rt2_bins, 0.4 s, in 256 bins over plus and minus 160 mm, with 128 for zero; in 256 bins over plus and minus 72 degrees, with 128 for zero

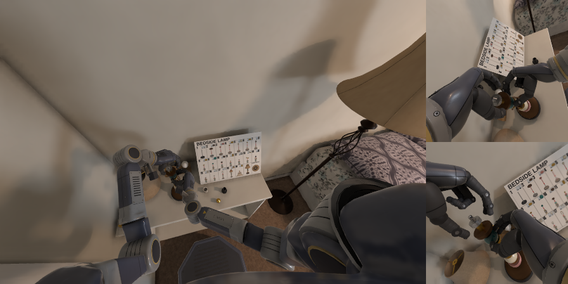R 474 95 224, 58 70 -42, 77 -64 0, 25, tips 14 27 123, 24 67 125, 6 65 124, -10 43 56, -22 42 51. L 482 98 291, 0 0 -100, -51 86 0, 50, tips 9 -7 124, 23 -72 126, 6 -72 125, -10 -40 66, -21 -39 59. Base. Camera 106 -18 902, 62 -15 -77, -23 -97 0

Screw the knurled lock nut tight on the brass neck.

0 128 128 128 128 128 128 225 128 125 129 128 130 129 128 128 128 128 128 130 128 128 130 128 128 129 128 128 182 161 131 120 129 128 128 128 128 128 128 128 128 128 128 128 128 128 128 128
